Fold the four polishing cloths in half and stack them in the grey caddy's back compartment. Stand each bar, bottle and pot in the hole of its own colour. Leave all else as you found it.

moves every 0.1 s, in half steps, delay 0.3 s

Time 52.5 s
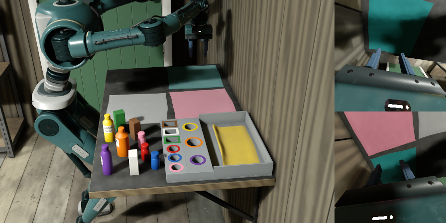C530 R527657639500600500400500499051e482609579 L526657687500600500400500499050e464607728

B500506504
hold
hold
hold
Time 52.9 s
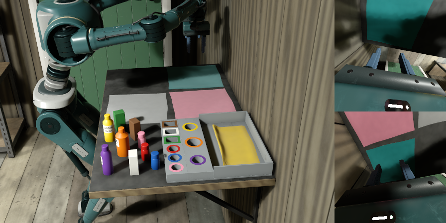C530 R526657650500600500400500496051e483609588 L523657697500600500400500496050e460607737

hold
hold
R500508500 L500508500
R500518500 L500518500
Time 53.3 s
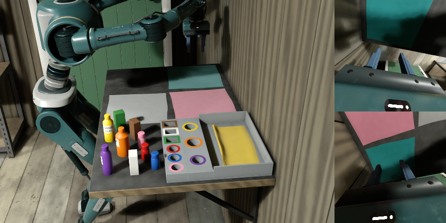C530 R526657650500600500400500496051e483609589 L523657698500600500400500496050e460607737

R499532498 L498534501
R499546498 L498546499
R499562498 L499560498
R499568498 L499568498
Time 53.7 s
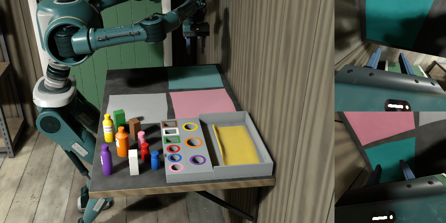C530 R525659650500600500400500496051e483610589 L523659698500600500400500496050e460608738

R499572498 L498572499500498500500
R499570498500498500500 L498572499
R500566500e498526499 L498566501
R500562500 L500560500
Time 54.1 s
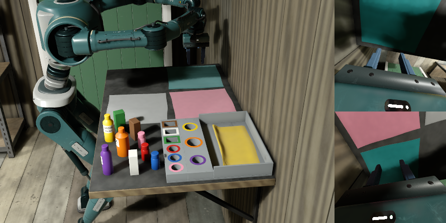C530 R525672650500600500400500496051e483616588 L523672698500600500400500496050e460613738

R500554500 L500554500
R500550500 L499550498
R500540500 L500542500
R500534500 L500534500
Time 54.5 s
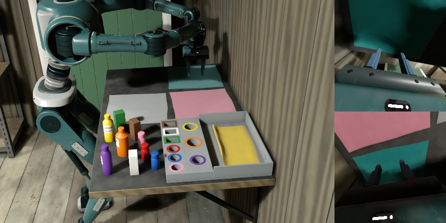C530 R525686650500600500400500495051e483623588 L522686698500600500400500495050e460620738

R502522499 L500524500
R500516500 L500514500
hold
L500502500
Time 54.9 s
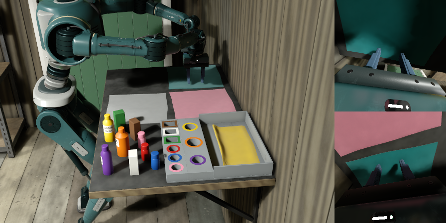C530 R525694650500600500400500495051e483628589 L522694698500600500400500495050e461624737

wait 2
R500502500 L500502500
R500504500 L500504500
R500506500 L500506500
R500506500 L500506500
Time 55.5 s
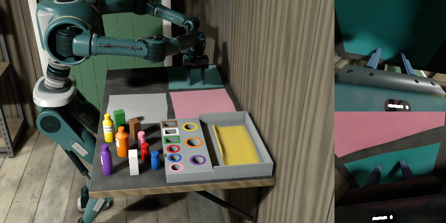C530 R525696650500600500400500495051e482629589 L522696698500600500400500495050e461625737

R500508500 L500506500
R500508500 L500506500
R500510500500500500493 L500508500500500500493
L500510500
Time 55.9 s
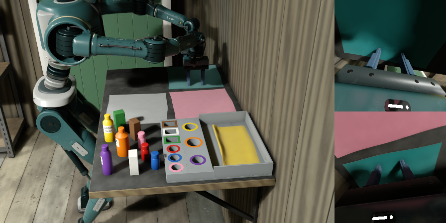C530 R525697650500600500400500495051e482629589 L522697698500600500400500495050e461626737

L500510500500500500500
R500508500 L502508501
R500508500500500500494 L502508501500500500495
hold
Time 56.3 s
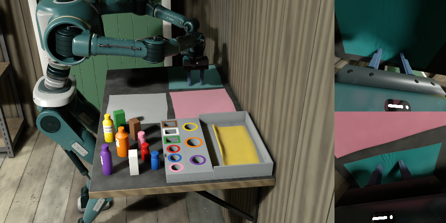C530 R525697650500600500400500495045e482630589 L522697697500600500400500495044e461626737

hold
hold
R502508499501500502495 L500508500500500500494
hold
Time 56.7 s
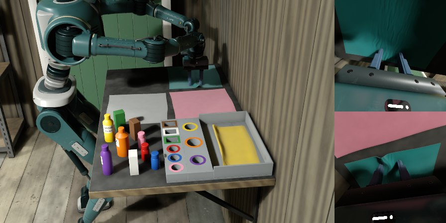C530 R525697650501600500400501495039e482630589 L522697698500600500400500495039e461626737

hold
hold
R499508498500500500495 L501506502500500500495
hold
L502508501
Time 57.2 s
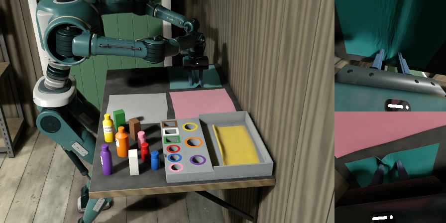C530 R525697650500600500400500495034e482630589 L522697697500600500400500495034e461626737

hold
R502510499500500500494 L502508501500500500494
hold
hold
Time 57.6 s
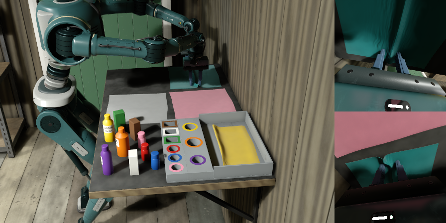C530 R525697650500600500400500495030e482630589 L522697697500600500400500495030e461626737

R501508498
R501508498498500501494 L500508500500500500494
hold
hold
hold
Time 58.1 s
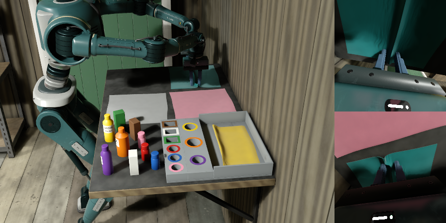C530 R525697650500600500400500495024e482630589 L522697697500600500400500495024e461626736

R500510500500500500495 L501508502500500500495
hold
R500508500
hold
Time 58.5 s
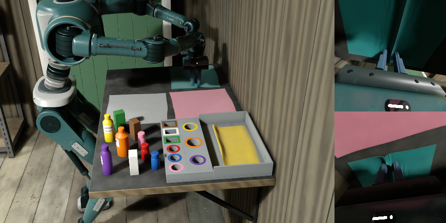C530 R525697650500600500400500495019e482630589 L522697697500600500400500495019e461626737

R500508500501500502495 L502508501500500500495
hold
hold
R499510498
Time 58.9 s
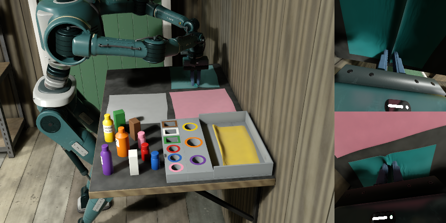C530 R525697650501600500400501495011e482630589 L522697697500600500400500495011e461626737

R499510498500502500495 L501508502500500500495
R499510498500502500495 L501508502500500500495
hold
R499508498
hold
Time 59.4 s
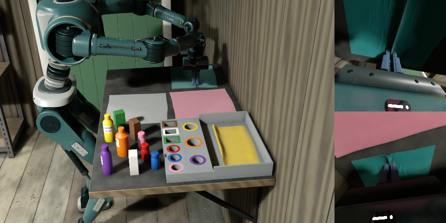C530 R525697650501600500400501495003e482630589 L522697697500600500400500495002e461626737

R499510498
hold
hold
hold
hold
hold
hold
R499508498
hold
R499510498
hold
hold
hold
hold
hold
hold
R499508498
hold
R499510498
hold
hold
hold
hold
L502510501
hold
L502508501
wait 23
R499506498 L502504501
R499504498 L502502501
R499500498 L502498499
R499494498 L502490499
R501484498 L500480500499500498500
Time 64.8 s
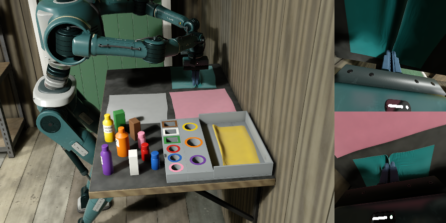C530 R525697650501600500400501495003e482630589 L522697697500600500400500495002e461626736

R501474498 L500472500
R501466498499498498500 L500466500499500496500
R501460498 L502460499499500496500
R502454499499500496500 L502454501501500496500
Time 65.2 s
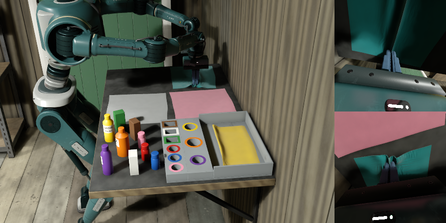C530 R525695650500600500400500495003e482629588 L522695697500600500400500495002e461625737

R502450499500500494500 L501450502501500496500
R502448499500500494500 L501446502500500494500
R502444499500500494500 L500444500500500492500
R501444498500500492500 L502446499500500492500
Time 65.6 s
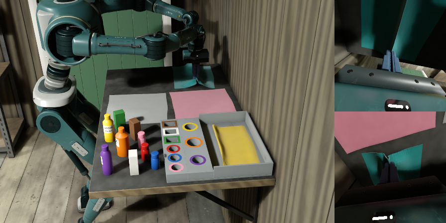C530 R526687650502600500400502494003e483625587 L523687697503600500400503495002e460621739

R503446497500500492500 L502446499500498494500
R507450494500500492500e500466492 L505448497500498494500
R512452491499500490500 L510452491501498489500
R520460480501498489500 L514460482503498489500
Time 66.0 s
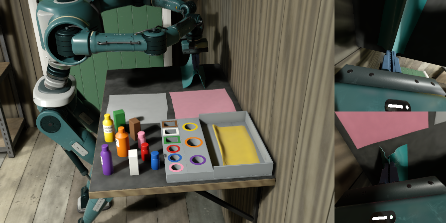C530 R526675650507600501400508494003e483619584 L523675697509600500401509495002e458615742

R528466472501494487500 L520464472503496487500
R536474464502492485500 L525474462502492485500
R543480458504492482500 L530478457504492482500
R547484452503492481500 L532484450503490481500
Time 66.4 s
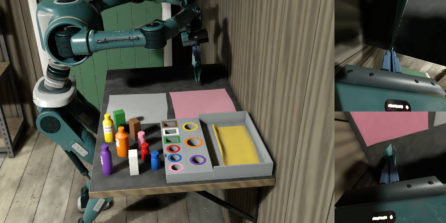C530 R529665648515599501401515494003e483613581 L525665695516599501401516494002e458611742

R553486449503490481500 L535486445503490481500
R554486446503490481500 L537488443503490481500
R552488447503490481500 L537486443505490480500
R552488447503490479500e489496459 L535486445505490480500
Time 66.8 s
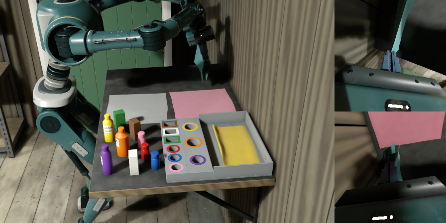C530 R537661639526596505404527489003e482612573 L531660686527596504405528488002e461609735

R554488446505490478500 L537484445503490479500
R552486447505490480500 L537486445503490479500
R550488447503490481500 L535486445503490481500
R549486452503492481500 L532488448503490481500
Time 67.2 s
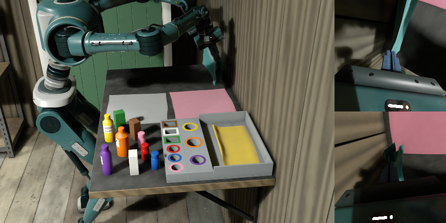C530 R549658628539592509410540482003e480612564 L539657675540591510411541482002e466607724

R545488457504492482500 L529488453504492482500
R536492466503494487500 L523490463503494487500
R530494471501496489500 L519492470501494489500
R520494480502496491500 L514494482502496491500
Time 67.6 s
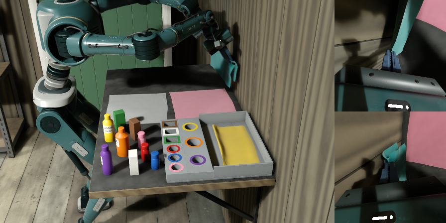C530 R560655617551585515418553477003e477614556 L547654663552584515419554477002e469606711

R511494487500498494500 L507496488500498494500
hold
R501500498 L502500499
hold
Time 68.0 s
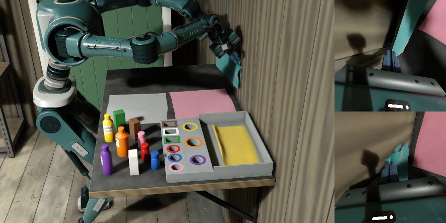C530 R566653611557580519424560475003e476615553 L551653657558579519425561475002e470606702

hold
hold
hold
R498500499 L496500499
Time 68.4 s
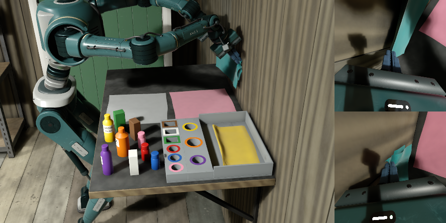C530 R567653610558579519425561475003e476615553 L552652656559579519426562475002e470606702

R491498498 L491500498
R484496494 L484498496
R478496493501500498500 L478498493502500499500
R473496493 L475498490
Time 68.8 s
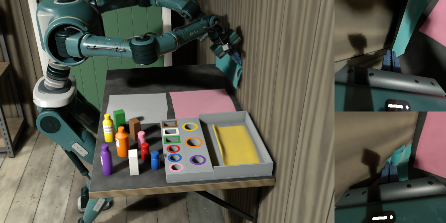C530 R566653610558579519425561475003e476615553 L551652656559579519425562475002e470606702

R475496492 L475498490502498501500
R482496494 L481498492
R489496499 L488500495
R494498500
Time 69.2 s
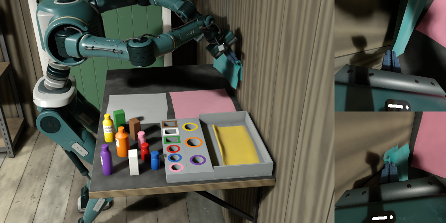C530 R562652609559579520425562475003e474615548 L547652654559578519426562475002e470605703

L498500501
hold
hold
hold
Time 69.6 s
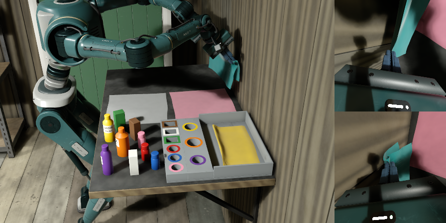C530 R559652608559579520425562475003e472615546 L544652653558579520425562475002e469605703

B500498499
B500494496
B501488493
B501483490
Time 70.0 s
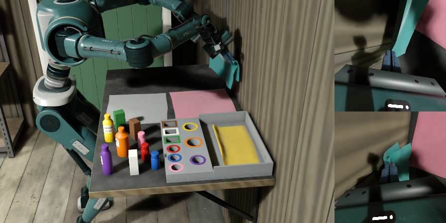C530 R559652608559579520425562475003e472615546 L544652653558579520425562475002e469604704

B501479488
B501476485
R499500498 B501472483
B501469481
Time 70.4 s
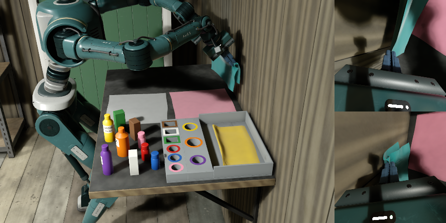C530 R559652601559579518425562477003e471615540 L545652646559579519425562476002e471604698

B502466480
B502464479
B502462478
B501462477
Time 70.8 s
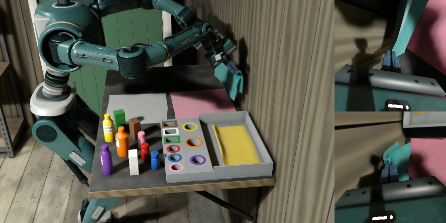C530 R559652581560579516424562480003e468615525 L547652627559579516424562480002e475604682

B501461476
B501463477
B502463478
B502465479
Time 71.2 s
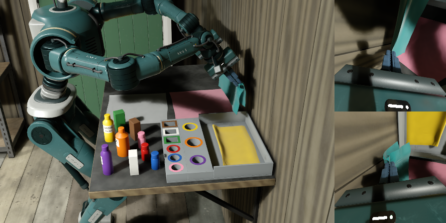C530 R557652554561579512423562485003e462615504 L548652601560579512423562485002e480604660

B501467481
B501470482
B501474484
B501478486
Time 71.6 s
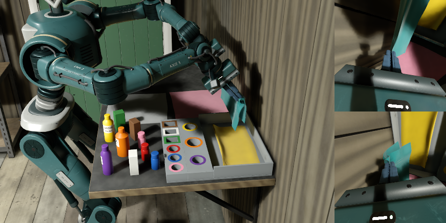C530 R553652527561579508422562491003e455615484 L547652575561579509422562490002e484604639

B501482489
B501486492
B501491495
hold
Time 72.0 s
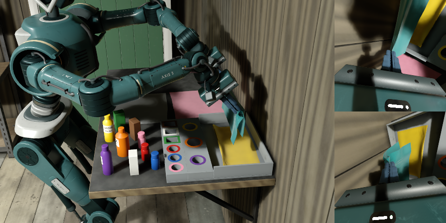C530 R549652508561579505421562494003e449615469 L545652556561579506422562494002e485604623

hold
hold
L500500500500502500500
hold
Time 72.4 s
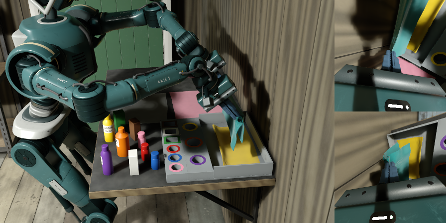C530 R547652501562579504421562496003e447615464 L544652549562579505421562495002e485604617

hold
hold
hold
hold
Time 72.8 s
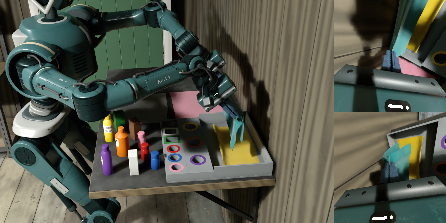C530 R547652502562579504421562496003e447615464 L544652550562579504421562496002e485604618

R504500499 L504500499
R508502500 L508502500
R515504500499500498500 L514504498499500498500
R520506499 L520506499
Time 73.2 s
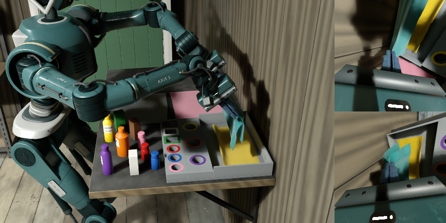C530 R547652502562579504421562496003e447615464 L544652550562579504421562496002e485604618

R529506499501500498500 L527506499499500498500
R533510500501500498500 L533508500499500496500
R532512498499500496500 L533512500
R531514498499500496500 L531516498501500496500
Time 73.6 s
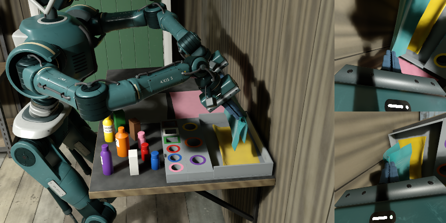C530 R550652502562578504422562495003e449616466 L547653549562578504422562496002e485605617

R527518499 L525518500
R521522501501500498500 L520520499
R516524500501500496500 L517524502499500498500
R515524500 L515524500499500496500
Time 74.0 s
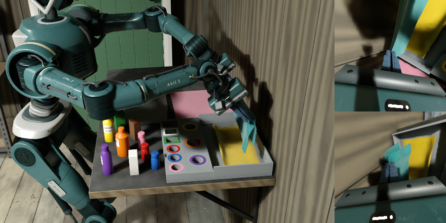C530 R557655501564577504423564495003e452617470 L554655549564577504423564496002e485608614

R515522500 L515520500
R515518500499500498500 L515518500
R516514500 L517516502501500498500
R516512500499500498500 L517512502
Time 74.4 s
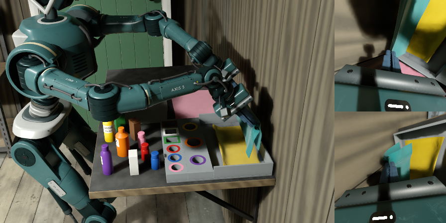C530 R561660502565576504424565495003e454620472 L558660549565576504424565495002e485611612

R517512502 L515512500499500498500
R513512501499500498500 L513512501
R508510500 L508510500
R504510501 L504510499
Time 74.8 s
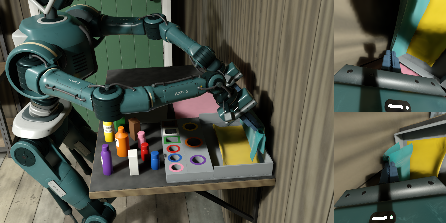C530 R564663502566575504425566495003e456622475 L561663549566575504425566496002e484614610

R498510501 L498510501
R492512500 L492512502
R485512498501500502500 L486512502501500502500
R481514499501500504500 L481514499501500504500
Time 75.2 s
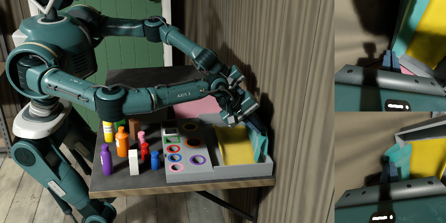C530 R566666502566575504426567495003e458623477 L563666549566575504426567496002e484616608

R479516497501502504500 L479516497499500504500
R479518499499500504500 L479518497499500504500
R479518499499500504500e488496487 L479518499499500504500
R479518497499500504500 L479518499501500504500
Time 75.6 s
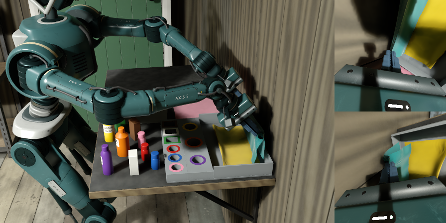C530 R563668502566575504425566495003e456624475 L560668550566575504425566496002e485616610

R479518499501500504500 L479520499501500504500
R479522499502500506500 L479520499499500504500
R479522499500500506500 L481520499500500506500
R479520499 L481520499
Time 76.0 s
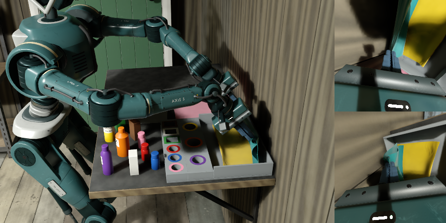C530 R559672501563577504423564495003e454624472 L556672549563577504423563495002e485617612

R481520499499500504500 L481520499499500504500
R481520499500500506500 L481522499500500506500
R482522501500500506500 L481522499
R481522499502500506500 L481522499501500504500
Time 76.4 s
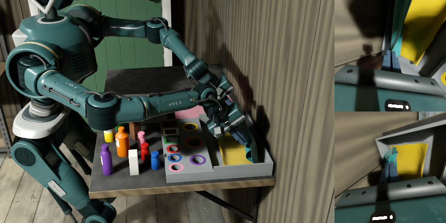C530 R555676501561579504421561495003e452626470 L552676549561579504421561495002e485618613

R481522499501500504500 L481520499500500506500
R481520499499500504500 L481522499500500506500
R481522499500500506500 L484522500499500504500
R481522499500500506500 L482522501499500504500
